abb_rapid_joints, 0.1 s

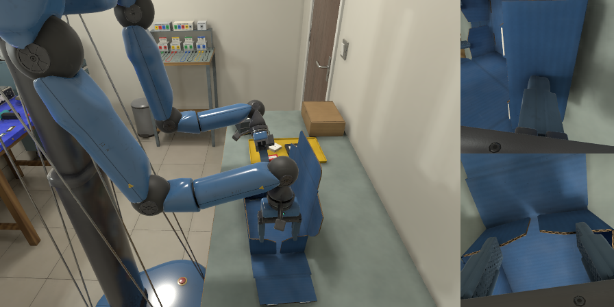R joints -11 13 90 0 -102 -85, 502 -130 84, 0 0 -100, -99 -12 0, 83. L joints 16 1 95 47 -94 -9, 474 159 106, 20 -70 -68, 5 70 -71, 0. Torso joints 817. Base. Camera 440 -715 745, -9 83 -55, 100 8 -3
T_ROB_R: MoveAbsJ [-11.3,12.5,89.7,0.0,-102.2,-85.3], vmax, fine, tool0;
T_ROB_R: g_MoveTo 82.7;
T_ROB_L: MoveAbsJ [15.9,1.4,95.1,47.2,-94.3,-8.9], vmax, fine, tool0;
T_ROB_L: g_MoveTo 0.0;
Set_torso [816.5];
Set_base [0.0,0.0,0.0];

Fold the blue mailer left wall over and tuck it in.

T_ROB_R: MoveAbsJ [-11.2,12.8,87.2,0.3,-101.0,-85.4], vmax, fine, tool0;
T_ROB_R: g_MoveTo 84.2;
T_ROB_L: MoveAbsJ [16.1,1.7,93.0,47.7,-93.3,-9.9], vmax, fine, tool0;
T_ROB_L: g_MoveTo 40.0;
Set_torso [815.6];
